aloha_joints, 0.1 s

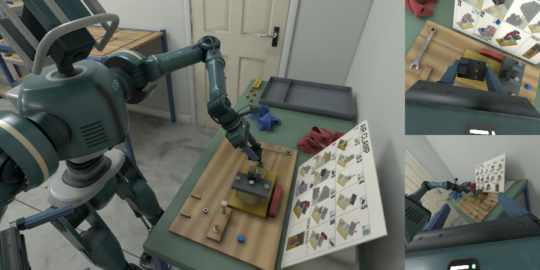R joints -21 30 59 134 -56 79 -24, 293 -302 1149, 57 82 -7, 77 -57 -30, 110. L joints 104 54 -117 122 -132 66 90, 504 235 986, 61 9 -79, 16 -99 1, 58. Torso joints 429. Base. Camera 600 -424 1542, -33 73 -60, 92 39 -3
[1.808, 0.946, -2.043, 2.129, -2.308, 1.160, 1.575, 0.52, -0.363, 0.523, 1.023, 2.338, -0.971, 1.385, -0.427, 1.00, 0.429, 0.000, 0.000, 0.000]

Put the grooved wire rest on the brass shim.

[1.781, 0.914, -2.038, 2.100, -2.375, 1.077, 1.507, 0.43, -0.363, 0.522, 1.024, 2.338, -0.970, 1.386, -0.428, 1.00, 0.429, 0.000, 0.000, 0.000]
